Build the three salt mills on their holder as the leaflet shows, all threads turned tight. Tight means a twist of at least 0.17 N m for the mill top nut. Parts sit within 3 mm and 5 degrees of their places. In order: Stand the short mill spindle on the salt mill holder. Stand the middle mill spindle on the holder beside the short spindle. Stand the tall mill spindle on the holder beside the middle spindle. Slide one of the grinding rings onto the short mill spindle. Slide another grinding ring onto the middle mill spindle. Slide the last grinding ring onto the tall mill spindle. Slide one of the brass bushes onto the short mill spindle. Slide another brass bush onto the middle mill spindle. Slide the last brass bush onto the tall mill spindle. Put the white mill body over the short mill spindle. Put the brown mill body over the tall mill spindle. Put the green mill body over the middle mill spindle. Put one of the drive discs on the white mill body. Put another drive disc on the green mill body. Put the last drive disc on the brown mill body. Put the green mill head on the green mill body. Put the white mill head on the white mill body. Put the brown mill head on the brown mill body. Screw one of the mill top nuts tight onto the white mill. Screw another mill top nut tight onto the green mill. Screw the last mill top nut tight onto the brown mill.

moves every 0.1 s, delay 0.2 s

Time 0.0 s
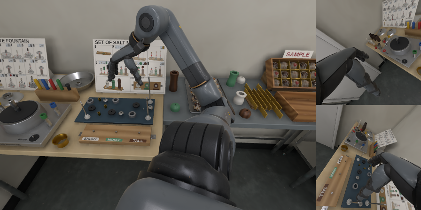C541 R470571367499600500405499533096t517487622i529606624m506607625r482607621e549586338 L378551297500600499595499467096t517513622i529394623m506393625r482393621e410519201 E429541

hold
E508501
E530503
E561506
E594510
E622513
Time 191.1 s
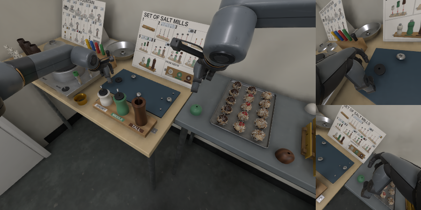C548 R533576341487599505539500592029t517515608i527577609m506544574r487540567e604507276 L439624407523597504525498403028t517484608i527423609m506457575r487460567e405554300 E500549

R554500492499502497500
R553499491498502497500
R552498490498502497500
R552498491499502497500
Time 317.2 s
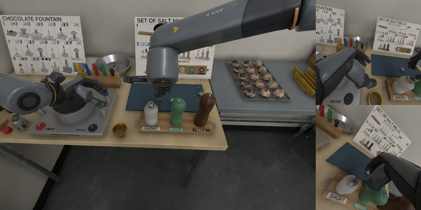C548 R503598348501600500516499599032t517523624i526571625m506571624r487540566e574508299 L448593341566574513528492404056t517490624i527417625m506417624r487460566e376528243 E500549

R515509512501518499500 L454482489494496517500
R514510511500519500500 L453482489495496517500
R514510511500519500500 L454482489495496518500
R514512510501518500500 L454482490495496518500e506495484
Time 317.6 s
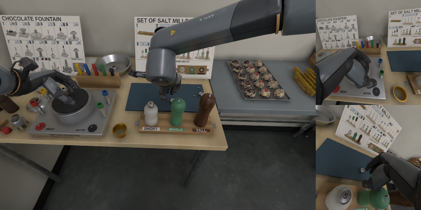C548 R510602353501600500543499590032t517523624i526571625m506571624r487540566e571511302 L427585336545589510535493407056t517490624i527417625m506417624r487460566e381518230 E500549

R513513510501518500500 L453482491494496517500
R512514510501518500500 L453483490494496517500
R512514510500518499500 L457485490495496516500
R511515510500518499500 L465487492496497514500
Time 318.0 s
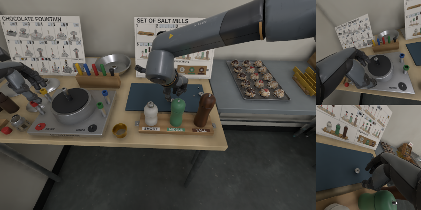C548 R515607358501600501566499575032t517523624i526571625m506571624r487540566e567515305 L406578332521598505542496409056t517490624i527417625m506417624r487460566e384515222 E500549

R508518511501515500500 L476491495497498510500
R501522513501509500500 L489496499
R497519511 L498499500
R497510505
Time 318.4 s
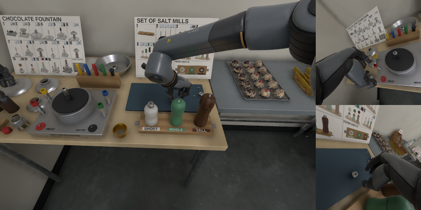C548 R520614363502600501583498555032t517523624i526571625m506571624r487540566e563522308 L390573328501600500546499411056t517490624i527417625m506417624r487460566e386512219 E500549

hold
hold
hold
hold
